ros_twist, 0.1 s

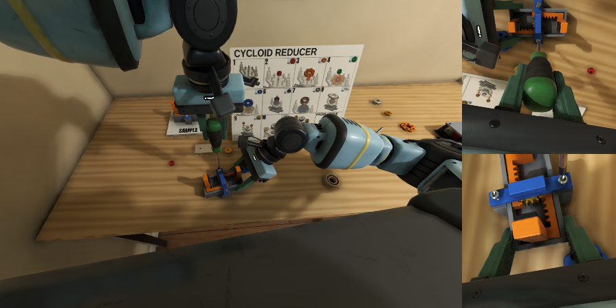R 404 -63 22, -8 61 -79, 99 14 0, 56. L 432 -13 210, -1 1 -100, 9 100 1, 29. Base. Camera 196 -11 466, 56 -9 -82, -16 -99 0

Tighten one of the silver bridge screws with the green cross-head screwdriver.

right_twist: {linear: {x: 0.000, y: 0.000, z: 0.000}, angular: {x: 0.00, y: 0.00, z: 0.00}}
right_gripper: {position: 0.046}
left_twist: {linear: {x: -0.001, y: -0.003, z: -0.002}, angular: {x: 0.00, y: 0.01, z: 1.75}}
left_gripper: {position: 0.000}
cmd_vel: {linear: {x: 0.000, y: 0.000}, angular: {z: 0.00}}
